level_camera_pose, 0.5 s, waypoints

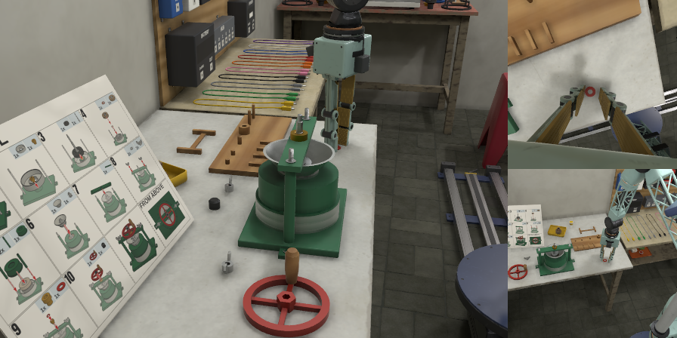R 195 493 1214, 0 100 -1, 63 1 77, 40. Camera 517, 0 43 90, 100 1 0
R549623553500600499563501577040

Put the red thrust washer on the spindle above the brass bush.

R555623561500600499563500577039
